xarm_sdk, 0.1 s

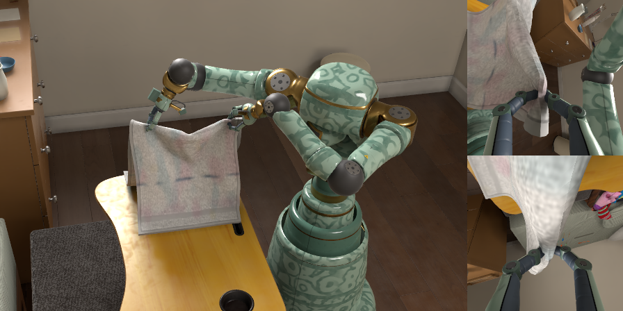R 409 -393 510, 52 -26 -81, 70 68 22, 1, tips 0 -2 95, 0 9 96. L 259 -234 509, -5 -81 -59, -58 -45 68, 1, tips 0 0 95, 0 -12 94. Camera 1543 464 1519, -70 -37 -61, -50 86 5
right.set_servo_cartesian([409.4, -393.5, 510.1, 164.6, 32.6, 126.1])
right.set_gripper_position(8)
right.move_thumb(0.0, -2.5, 95.2)
right.move_index(0.0, 9.2, 96.1)
left.set_servo_cartesian([259.0, -234.4, 509.0, 131.0, -26.5, -25.0])
left.set_gripper_position(9)
left.move_thumb(0.0, 0.2, 94.8)
left.move_index(0.0, -11.6, 93.6)

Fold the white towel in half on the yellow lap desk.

right.set_servo_cartesian([381.6, -421.1, 544.5, 162.4, 33.1, 124.7])
right.set_gripper_position(0)
right.move_thumb(0.0, 22.3, 74.3)
right.move_index(0.0, -26.5, 63.8)
left.set_servo_cartesian([232.4, -260.2, 543.0, 125.6, -25.7, -22.8])
left.set_gripper_position(0)
left.move_thumb(0.0, -22.9, 75.0)
left.move_index(0.0, 18.7, 72.1)
